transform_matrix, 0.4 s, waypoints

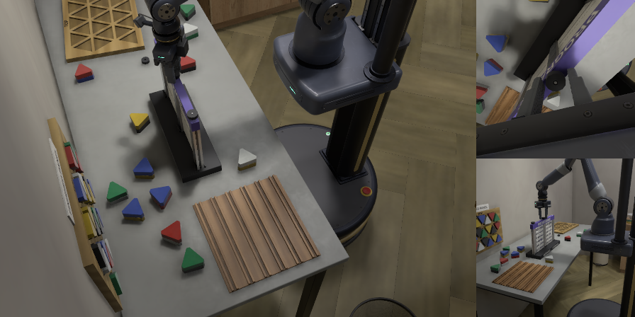R 492 -4 258, -1 0 -100, -59 -81 0, 37. Base. Camera 676 913 1167, -21 -53 -82, -93 38 -1
matrix: 0.806 -0.592 -0.006 0.492 -0.592 -0.806 0.004 -0.004 -0.007 0.001 -1.000 0.258; gripper: 0.037
base: 0.000 0.000 0.000

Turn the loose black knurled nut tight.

matrix: 0.851 -0.525 -0.004 0.491 -0.525 -0.851 0.010 -0.004 -0.009 -0.006 -1.000 0.258; gripper: 0.000
